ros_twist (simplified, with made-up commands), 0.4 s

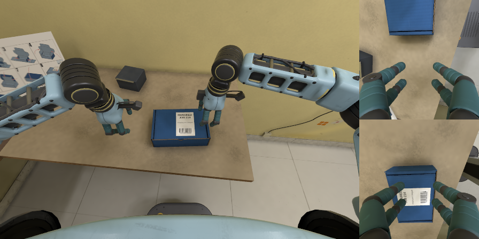R 441 -98 155, 1 9 -100, -100 0 -1, 51, tips 19 -34 131, 19 33 131, -19 33 131, -19 -34 131. L 399 189 185, 23 0 -97, -97 -1 -23, 49, tips 18 33 131, 19 -33 131, -19 -33 131, -19 33 131. Base. Head 0 56. Camera 124 0 601, 56 0 -83, 0 -100 0

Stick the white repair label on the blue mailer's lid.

right_twist: {linear: {x: 0.006, y: -0.125, z: 0.043}, angular: {x: 0.15, y: -0.01, z: 0.02}}
right_gripper: {position: 0.050}
right_thumb: {thumb_x: 0.000, thumb_y: 0.000, thumb_z: 0.000}
right_index: {index_x: 0.000, index_y: 0.000, index_z: 0.000}
right_middle: {middle_x: 0.000, middle_y: 0.000, middle_z: 0.000}
right_ring: {ring_x: 0.000, ring_y: 0.000, ring_z: 0.000}
left_twist: {linear: {x: 0.000, y: -0.002, z: 0.000}, angular: {x: 0.00, y: 0.00, z: 0.00}}
left_gripper: {position: 0.049}
left_thumb: {thumb_x: 0.000, thumb_y: 0.000, thumb_z: 0.000}
left_index: {index_x: 0.000, index_y: 0.000, index_z: 0.000}
left_middle: {middle_x: 0.000, middle_y: 0.000, middle_z: 0.000}
left_ring: {ring_x: 0.000, ring_y: 0.000, ring_z: 0.000}
cmd_vel: {linear: {x: 0.000, y: 0.000}, angular: {z: 0.000}}
head: {pan: 0.00, tilt: 0.00}
